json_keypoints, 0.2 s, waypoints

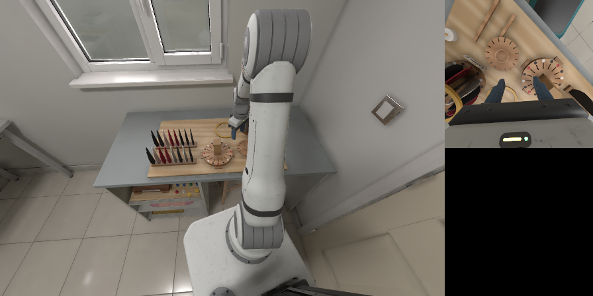R 497 -147 165, 1 1 -100, -48 87 0, 60. Base. Head -20 52. Camera -6 124 760, 58 -22 -78, -35 -94 0
{"arm": {"points": [496.0, -148.2, 285.5, 516.1, -182.3, 165.3, 477.3, -112.2, 165.6]}, "base": [0.0, 0.0, 0.000], "head": [-0.355, 0.902]}

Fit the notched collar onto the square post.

{"arm": {"points": [490.0, -196.7, 271.8, 521.8, -222.7, 152.1, 460.8, -170.8, 151.5]}}
